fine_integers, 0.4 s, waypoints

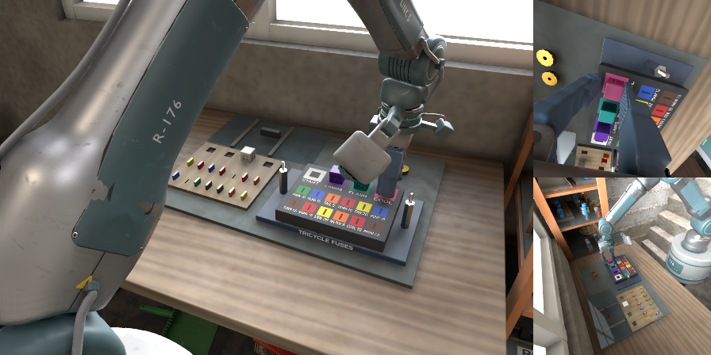R 604 -166 70, -1 1 -100, -100 1 1, 34. Base. Camera -29 -254 559, 71 37 -60, 44 -90 -4
60377,-16622,7023,-22134,22277,226,3434,0,0,0

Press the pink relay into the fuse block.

60727,-12374,9858,-22053,22284,153,3235,-1,-12,0
